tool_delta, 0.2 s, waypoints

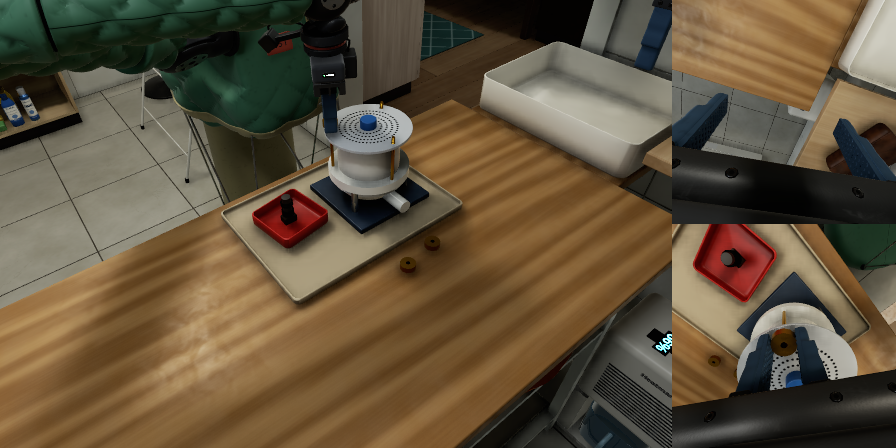R -31 433 708, 0 100 0, -9 0 100, 24. L 408 284 613, 0 100 0, 75 0 67, 110. Camera 604, -3 69 73, 100 5 0

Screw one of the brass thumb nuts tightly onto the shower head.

R499500503500500500488 L500500500
